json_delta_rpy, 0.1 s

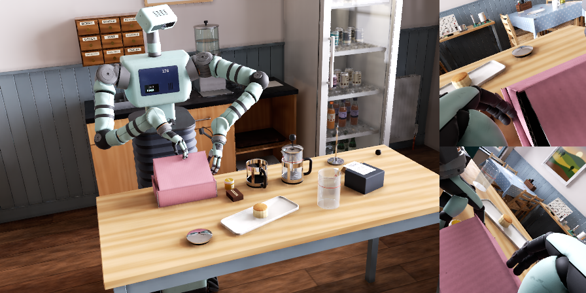R 431 15 159, 11 15 -98, 88 44 17, 44, tips 12 11 104, 17 67 105, 3 68 105. L 457 130 87, 0 -46 -89, -100 -6 3, 58, tips 14 -4 105, 17 -74 105, 4 -74 105. Base. Camera 2155 -265 897, -90 23 -38, 27 96 -6

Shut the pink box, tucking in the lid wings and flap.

{"right": {"position": {"x": 2.0, "y": -0.1, "z": -2.9}, "rotation": {"roll": 1.2, "pitch": -2.4, "yaw": 0.4}, "grip": 0.53}, "left": {"thumb": {"thumb_x": -1.1, "thumb_y": 0.1, "thumb_z": 0.0}}}
